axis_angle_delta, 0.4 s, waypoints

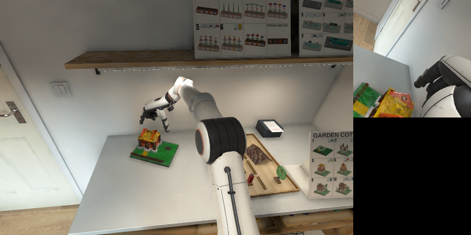R 776 210 174, 7 9 -99, 40 91 11, 95, tips 22 -13 176, 22 145 177, 8 62 106, -14 57 94, -30 55 84. Base. Camera 32 149 704, 84 -7 -54, -9 -100 0

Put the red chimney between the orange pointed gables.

position: -2.8 -4.6 -0.6; rotation: -0.02 0.09 -1.00 8.7; gripper: 6.6; thumb: -0.1 2.2 0.1; index: -0.1 -2.0 0.1; middle: 0.0 0.0 0.0; ring: 0.0 0.0 0.0; little: 0.0 0.0 0.0
base: 0.0 0.0 0.0
